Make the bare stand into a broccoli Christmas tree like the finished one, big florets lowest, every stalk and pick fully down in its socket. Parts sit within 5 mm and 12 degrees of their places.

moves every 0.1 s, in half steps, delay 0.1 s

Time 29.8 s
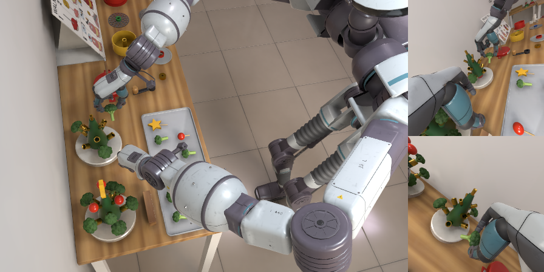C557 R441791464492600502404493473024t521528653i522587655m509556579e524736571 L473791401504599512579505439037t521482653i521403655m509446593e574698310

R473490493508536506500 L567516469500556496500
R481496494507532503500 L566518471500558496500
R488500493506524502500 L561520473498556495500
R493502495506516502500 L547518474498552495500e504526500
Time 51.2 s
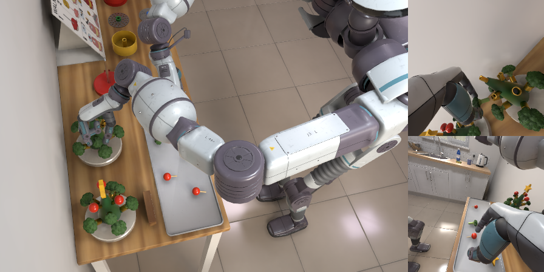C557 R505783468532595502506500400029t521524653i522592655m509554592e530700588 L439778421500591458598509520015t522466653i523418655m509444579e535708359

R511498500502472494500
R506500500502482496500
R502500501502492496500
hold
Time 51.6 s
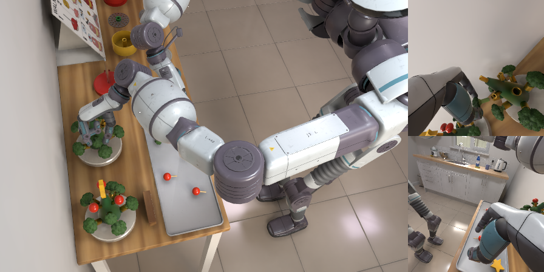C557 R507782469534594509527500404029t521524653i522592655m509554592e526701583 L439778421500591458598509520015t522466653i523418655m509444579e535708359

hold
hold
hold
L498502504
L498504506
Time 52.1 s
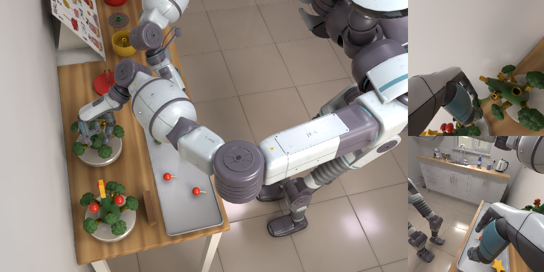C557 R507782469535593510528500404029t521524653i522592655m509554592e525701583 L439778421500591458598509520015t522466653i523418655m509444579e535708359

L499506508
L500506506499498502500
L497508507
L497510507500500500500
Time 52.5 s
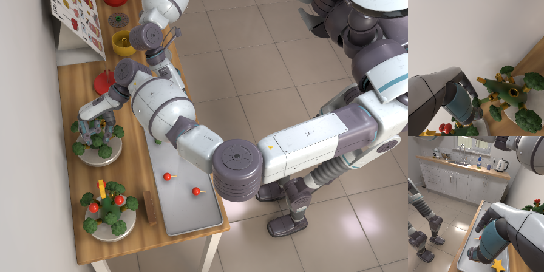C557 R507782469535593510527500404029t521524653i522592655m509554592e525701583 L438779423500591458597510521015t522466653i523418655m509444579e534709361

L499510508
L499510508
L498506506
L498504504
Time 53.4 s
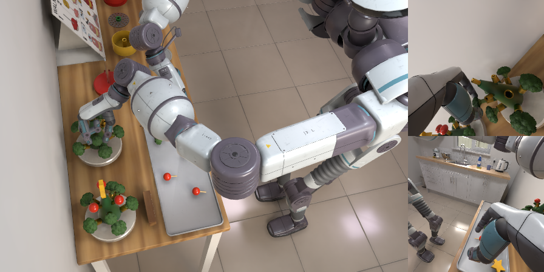C557 R507782469535593510527500404029t521524653i522592655m509554592e525701583 L438781425500591458597510520015t522466653i523418655m509444579e534711363

L498510510t500498500i500502500
L498506506t500501500i500499500
hold
Lt500501500
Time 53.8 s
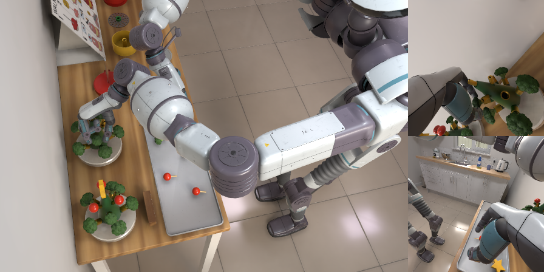C557 R507782469535593510527500404029t521524653i522592655m509554592e525701583 L437783426500591458597510520017t521468653i523416655m509444579e533712364

Li500499500
L500498500t500503500i499497500
L501492503500502500500t500507500i499493500m500501504
L504484502502506501500t500506500m500502508
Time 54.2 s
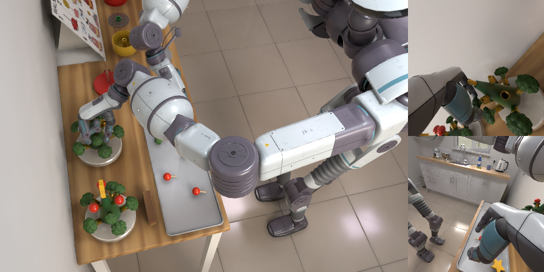C557 R507782469535593510527500404029t521524653i522592655m509554592e525701583 L437783426500591458597510520019t521469653i522415655m509444579e533712364

L506476500504510500500i499497500m500502509
L512470498504514500500t500501500m500501509e511478468
L522466498507522499500e521476450
L533466499512532498500e531480431
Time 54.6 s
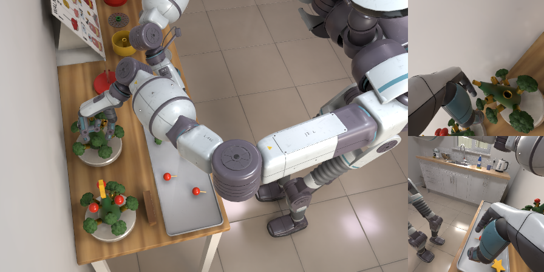C557 R507782469535593510527500404029t521524653i522592655m509554592e525701583 L438779426497592460599509514026t521474653i522409655m509446588e535709360

L548476500515540495500t500501500i500499500m500499502e542488414
L562490502516546493500e552498407
L570508508516550492500e555508410
L574520515517552490500e555514419
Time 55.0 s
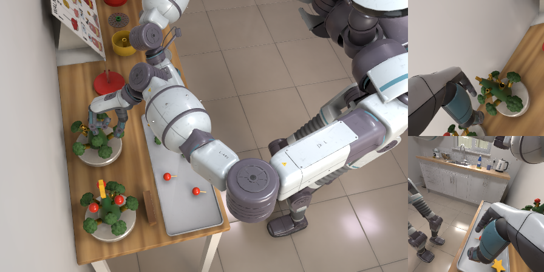C557 R507783469535593510527500404029t521524653i522592655m509554592e525701583 L447774427489595470599507488028t521475653i522409655m509446592e543706344

L577536523517554490500e550520432
L575542527518554488500e544520445
L574554531515554485500e537522459
L571556534513552484500e527520472
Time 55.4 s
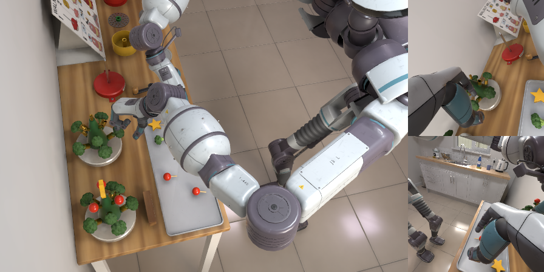C557 R507783469535593510527500404029t521524653i522592655m509554592e525701583 L463780432487598485588504452028t521475653i522408655m509445592e553710330

L565558536513552484500e514516486
L560560533511548483500e506516496
L547550528509542484500e498514506
L538546524506538485500e494516510
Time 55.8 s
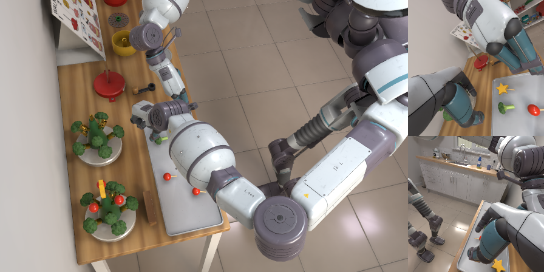C557 R507782469535593510527500404029t521524653i522592655m509554592e525701583 L477791440494600497565501424028t521475653i522408655m509445592e556713327

L527536518505530489500e494518510
L519526512503520493500e494516508
L509516504502510494500e498510504
L504506502
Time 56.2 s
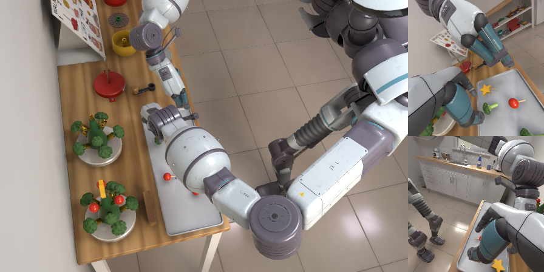C557 R507782469535593510527500404029t521524653i522592655m509554592e525701583 L483799444501600500548500412028t521475653i522408655m509445592e555716329

hold
L502502501500500500500
L500502500
hold
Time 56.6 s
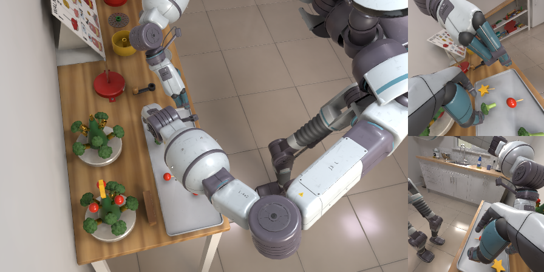C557 R507782469535593510527500404029t521524653i522592655m509554592e525701583 L484799444502600501546500411028t521475653i522408655m509445592e555716329

hold
hold
L502518501
L502534501500502500500
L504544502
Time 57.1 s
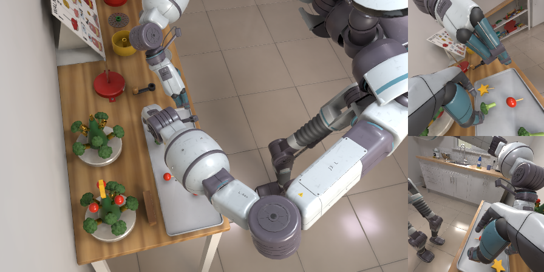C557 R507782469535593510527500404029t521524653i522592655m509554592e525701583 L484802444502600501546500411028t521475653i522408655m509445592e555717329

R500500500 L502538501t500498500i500504500
L502534501t501494500i501507500
L500524500i501507500
L502518501t500495500i501507500e498504504
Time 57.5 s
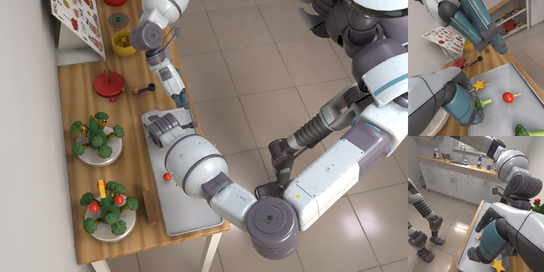C557 R507782469535593510527500404029t521524653i522592655m509554592e525701583 L484809444502600501545500411022t521472653i522413655m509445592e555722330

L500512500t500496500i501507500
Lt500496500i501507500
Lt500499499i500503499
Lt500495499i500506498m500500498
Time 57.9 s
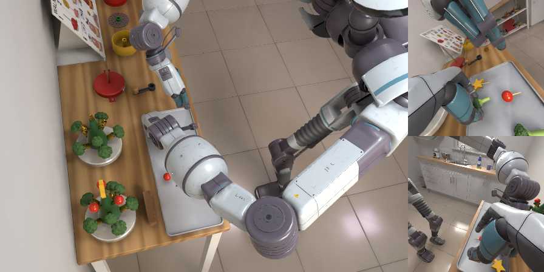C557 R507782469535593510527500404029t521524653i522592655m509554592e525701583 L485811445502600501545500411017t522469654i523419656m509445592e555723331

Lt500491498i501509497m500501496
hold
Lt500490498i501509498m500500496
Lm500500496
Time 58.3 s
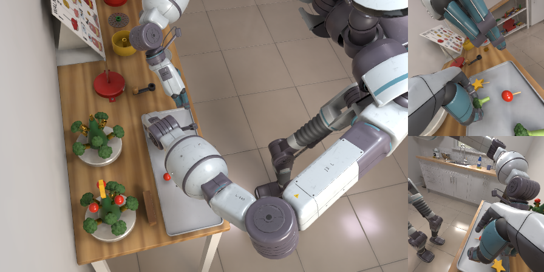C557 R507782469535593510527500404029t521524653i522592655m509554592e525701583 L485811444502600501545500411015t522468653i523420655m509446589e555723331

Lt501490498m500500496
Lm500500496
hold
L500498500m500500496
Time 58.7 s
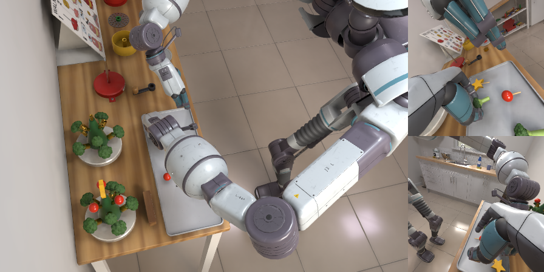C557 R507782469535593510527500404029t521524653i522592655m509554592e525701583 L485811444502600501545500411015t522468653i523420655m509446584e555723331

L497488501499502502500
L495474502498504504500m500500497
L483460504496506505500m500499498
L471450507496508505500
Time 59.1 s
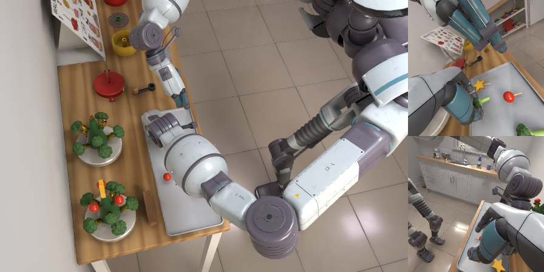C557 R507782469535593510527500404029t521524653i522592655m509554592e525701583 L483807445500600500543500410015t522468653i523420655m509445580e554721331

L457440510495510507500e476466521
L443434513495512507500e471462529
L429424516494516510500e464462539
R498498499 L416416519493518512500e461462547
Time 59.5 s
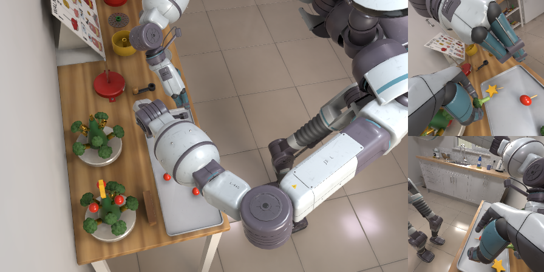C557 R507782469535593510527500404029t521524653i522592655m509554592e525701583 L473795447496600497536499407015t522468653i523420655m509445579e550715334

R498488490 L409410521490518513500
R494476478 L405408521491520516500
R489470459e478484469 L401408520491524518500
R485476437e466486451 L399418514492526520500
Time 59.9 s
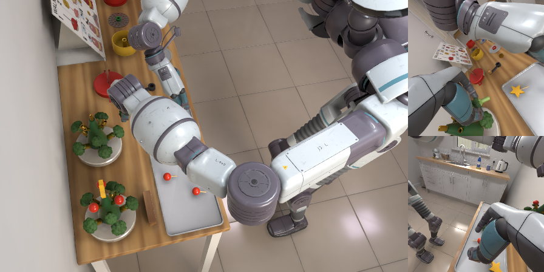C557 R506779466535593510527500404029t521524653i522592655m509554592e524700581 L453777450485598492523496403015t522468653i523420655m509445579e542708345

R481496416e455496431 L396430507493528523500
R481526404e449516418 L399458497492528525500
R485556401e450528412 L406490487492528525500
R493574408e457538415 L416518478494528526500
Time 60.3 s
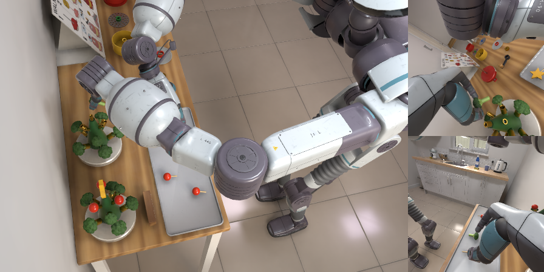C557 R503780448535593511528500404029t521524653i522592655m509554592e515700568 L432764451468594492503492400015t522468653i523420655m509445579e535705359

R502578421e468542426 L433540474495524522500
R506568433e478538439 L450544475497518518500
R511558453e485530457 L468546478498514514500
R510544470e492524473 L478544480498510510500
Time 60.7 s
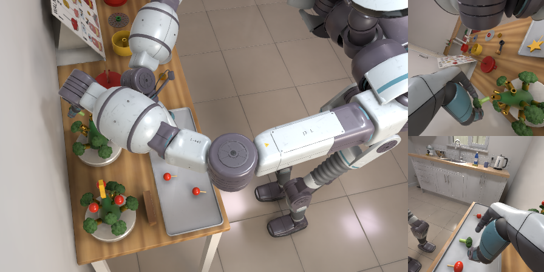C557 R504797432536593511528501404029t521524653i522592655m509554592e507709549 L417772446453588496487489401015t522468653i523420655m509445579e532713368

R506524485e496514488 L486534486499508508500
R502508494e500504496 L493522491500506506500
L500516496498504504500
hold
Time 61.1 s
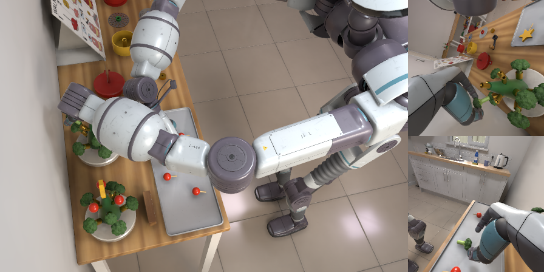C557 R504800430535593510528500404029t521524653i522592655m509554592e507711547 L415778444450587498483488402015t522468653i523420655m509445579e533717368

hold
hold
hold
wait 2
R506516500 L503502499499502502500
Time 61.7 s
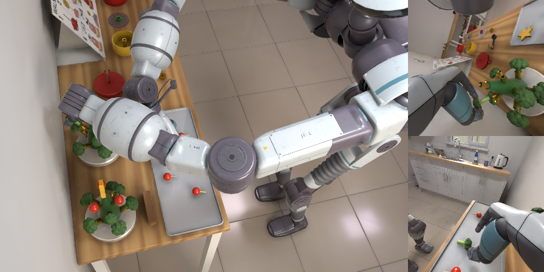C557 R504800430535593510527500404029t521524653i522592655m509554592e507711547 L415778444449586498483488402015t522468653i523420655m509445579e533717368

R514534502500498500500 L505506498
R516542502 L505508498
R514538504t500502500i500497500e501516498 L505508498
R512530503t500505500i501494500 L508508497
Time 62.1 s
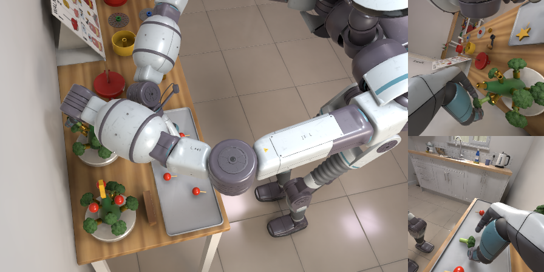C557 R507806430535593510528500404029t521524653i522592655m509554592e507714547 L416779443449586498482487402015t522468653i523420655m509445579e533718367

R510524502i501494500 L510510498
R504514500t500505500i501494500 L509508499
R504510502t500504500i501494500 L509510499
Rt500504500i501494500 L505508498
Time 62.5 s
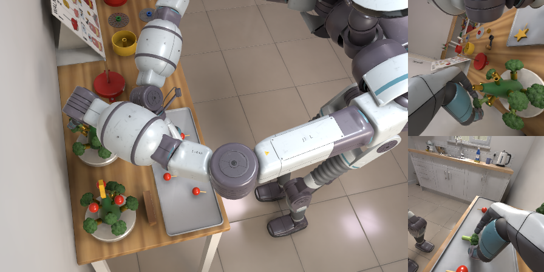C557 R509811430535593511528500404020t522529653i523585655m509554592e507717547 L418781443449586498482487402015t522468653i523420655m509445579e534719365

Rt500505500i501494500 L503504499
Rt500503499i500497499
Rt500506498i500494498m500500498
R500502500t501509498i501490497m500499496
Ri501491498
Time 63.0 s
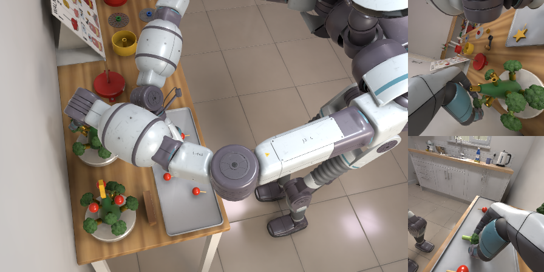C557 R509811431535593510528500404016t522531653i523581655m509554591e508717547 L418782443449586498482487402015t522468653i523420655m509445579e534719364

Rt500510498i501491498m500500496
Rm500500496
Rm500500496
Rm500500496
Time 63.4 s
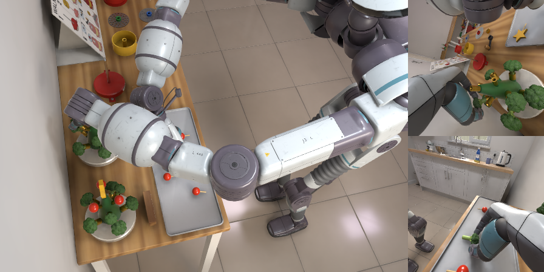C557 R509811431535593510528500404015t522532653i523580655m509554587e508717547 L418781443449586498482487402015t522468653i523420655m509445579e534719364

hold
Rm500500496 L505506498
L510510498t500493499i501507499
R501496503499506502500 L508510497t500498500i500502500
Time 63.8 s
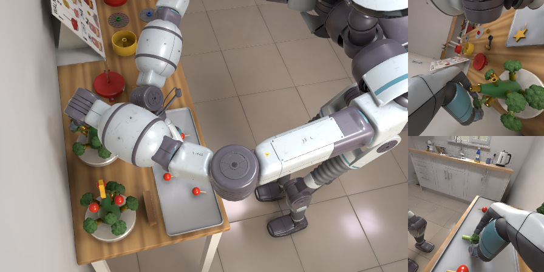C557 R509811431535593510528500404015t521532653i523580655m509554583e508717547 L419782443449586498482487402015t522468653i523420655m509445579e534720364

R503492503498516504500t501509498m500501498 L505506498t500501500i500500499
R505486509498524506500e511474537 Li500500499
R505482513497532507500e514464545 Lt500501500i500499500
R501476518496540509500m500501499e518444555 Lt501501500i500498501
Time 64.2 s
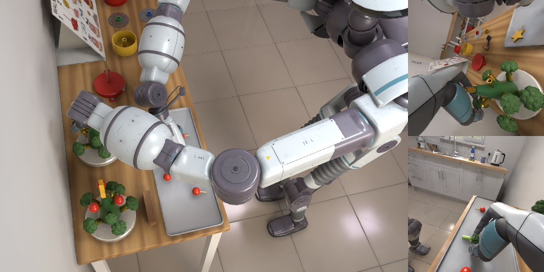C557 R509810431534594507519500402015t522532653i523580655m509555579e509714551 L420783442449586498482487402017t521469653i523419654m509445579e535721362

R499474523498546510500 Lt501503500i500496500
R492470525498546510500 L502494501t501507500i499492500m500501504
R488472523500542511500 L502488501499500497500t500506500m500500507
R482474523501538509500 L502484501499498497500t499503500i499495500m500500507
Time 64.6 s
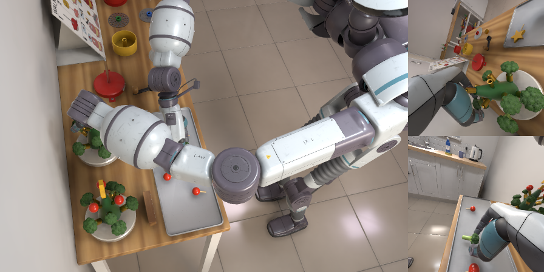C557 R509805435527596496488499401015t522532653i523581655m509556579e512700561 L420783443449586498482487402022t522472653i523415655m509445580e535720362

R479476519501534507500e508432506 L501480503500498496500t499499500m499500508
R478480521501532507500e519486534 L504480502500496496500m499500507
R474480522501534507500e527538555 L504476506500496496500m500500503
R460474524503542508500e534566568 L508466506501494492500m500500502e497472497
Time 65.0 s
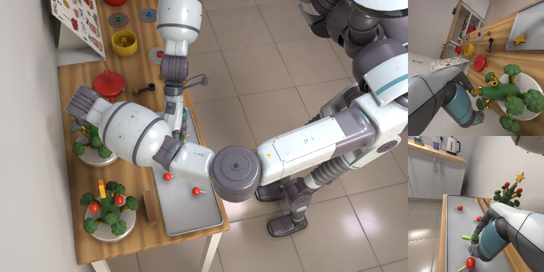C557 R504800439520597490463498407015t522532653i523581655m509556579e514688565 L421779443451587497483487402027t521475653i522410655m508446590e535718363

R447468528504550510500e534562559 L513450505501490487500i500501500m500500502
R436466530506554511500e525540543 L528448494501486481500t500496499i500505499m500500501
R430466527506556511500e514524523 L545458486502482475500t500499500i500502500m500500501
R427466524508556512500 L560472471504480474500
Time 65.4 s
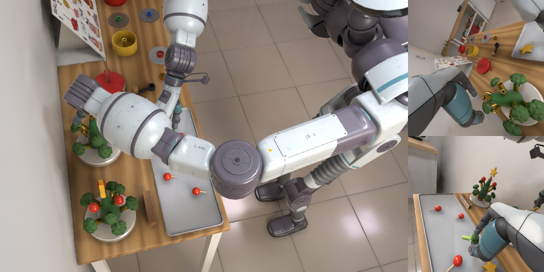C557 R492793445509599488431497428015t522532653i523580655m509556579e521699577 L426770443461592494490490401023t521473653i522412654m509446592e535709360

R425468523509554510500 L571490460504480474500
R424470521510554508500 L582512449506480474500
R421472519512554507500e474490459 L586522445506482474500e544504421
R422472515514554508500e466482447 L594534439506484474500e552508416
